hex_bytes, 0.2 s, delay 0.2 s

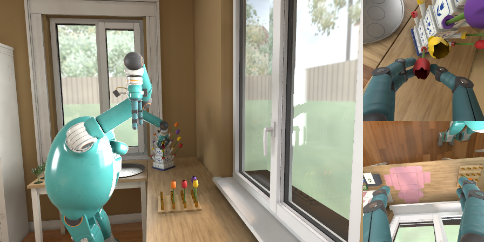R -176 98 910, 0 100 0, -11 0 99, 126, tips 0 -75 146, 12 74 147, -12 74 147. L -162 415 1972, -8 83 56, 82 -26 51, 23, tips 0 19 145, 12 -22 146, -12 -19 146. Base. Camera 656, 0 10 99, 100 2 0

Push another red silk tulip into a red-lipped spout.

8008008008008008000008008008008008008008008008007FE8028E4800800800EFC800800800800800800800800800800800800
